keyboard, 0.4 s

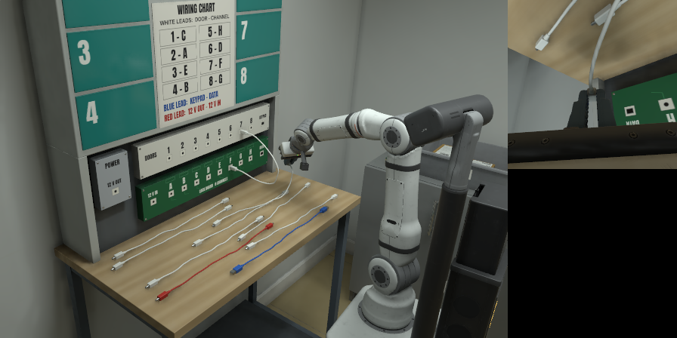R 142 663 1561, -19 74 65, -96 1 -28, 11. Base. Camera 774, 1 41 91, 100 -2 0

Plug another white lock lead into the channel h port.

> a3 r6 s57 q16 x11
